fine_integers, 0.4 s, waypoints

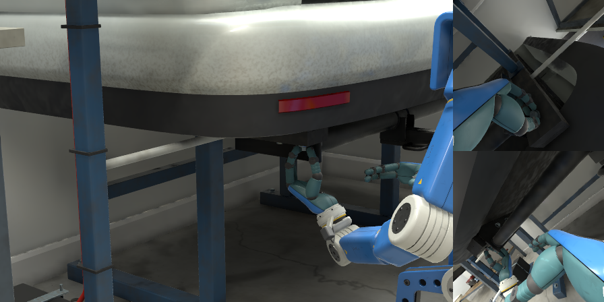R 346 47 98, 12 99 0, 99 -12 0, 96, tips 15 -12 123, 21 106 124, 4 106 125. L 452 245 184, 0 1 100, -100 1 -1, 14, tips 16 -31 124, 24 -60 125, 6 -60 125. Base. Camera -427 1580 547, 62 -75 -22, -78 -63 -2
34625,4653,9757,-12938,-11449,-12952,9600,1489,-1235,12267,2117,10588,12375,380,10608,12547,45173,24504,18357,-100,21,15594,1406,1595,-3085,12381,2375,-6017,12544,622,-5965,12505,0,0,0

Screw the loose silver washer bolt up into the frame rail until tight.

34635,4610,9741,-12943,-11443,-12953,9600,1488,-1235,12267,2118,10632,12479,380,10608,12547,45258,24648,18344,-44,44,14453,0,1731,-5217,11705,2208,-5204,12222,579,-5139,12110,-8,-2,6
